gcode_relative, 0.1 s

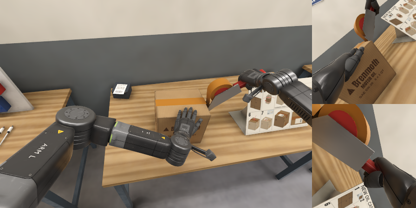R 644 -443 1053, 41 -41 -81, 87 44 21, 0, tips 12 60 107, 21 40 78, 5 40 66, -10 35 62, -21 33 61. L 460 -146 941, 40 -15 -90, -85 32 -43, 30, tips 56 -104 74, 27 -143 97, 4 -154 102, -18 -145 98, -39 -122 87. Base. Head 0 43. Camera 75 -5 1482, 72 0 -69, 0 -100 0

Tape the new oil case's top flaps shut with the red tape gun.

T1 G91 G1 X-0.5 Y3.8 Z3.9 A-1.5 B-0.1 C0.0 S0.0
T2 G91 G1 X0.0 Y0.0 Z0.0 A0.0 B0.0 C0.0 S14.7
